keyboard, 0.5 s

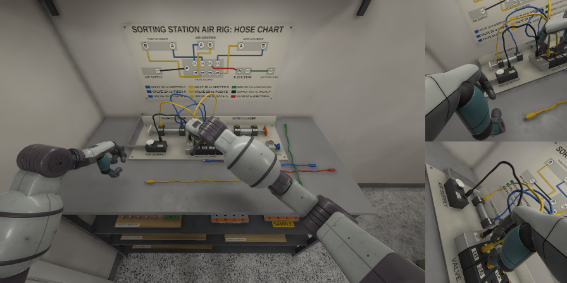R -69 569 600, 9 91 40, -63 -25 73, 28, tips 22 35 153, 33 80 155, 8 86 154. L -364 549 409, 26 96 7, 5 6 -100, 12, tips 25 -34 133, 26 -80 135, 9 -54 92. Base. Head 0 45. Camera 666, 0 71 71, 100 0 0

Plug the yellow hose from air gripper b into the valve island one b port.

R> a17 r42 s14 q16 x3 middle 0 -6 1 L> x3 thumb 0 -2 0 index 0 1 0 middle 0 -1 1
